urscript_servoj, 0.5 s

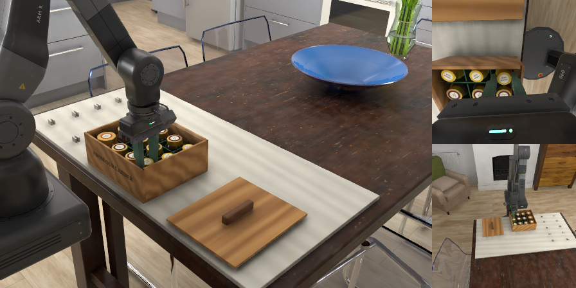R joints 4 29 123 0 28 79, 345 -83 102, 0 0 -100, -99 -12 0, 31. Torso joints 447. Base. Camera -188 -888 697, 59 63 -50, 74 -67 2
servoj([0.0638, 0.5062, 2.1483, 0.0038, 0.4854, 1.3839])
rq_move(183)
set_torso([0.447])
set_base([0.000, 0.000, 0.0000])

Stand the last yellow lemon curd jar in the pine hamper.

servoj([0.0646, 0.5448, 2.1545, 0.0043, 0.4412, 1.3822])
rq_move(148)
set_base([0.000, 0.000, -0.0003])
